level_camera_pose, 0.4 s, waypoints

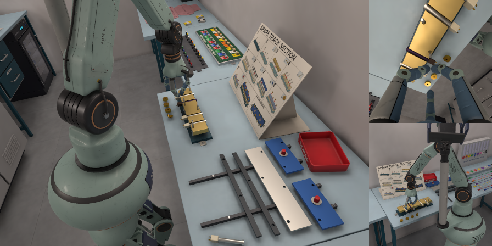R -99 575 901, -1 100 -1, -98 -1 -21, 45, tips 0 -10 146, 9 5 146, -61 35 147. Base. Camera 677, -8 63 77, 99 13 0
R475644475499600499402499479045t500500500i500500500m500500500 B500500500

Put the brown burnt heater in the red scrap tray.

R475644475499600500402499479056t500463505i511506500m526485502
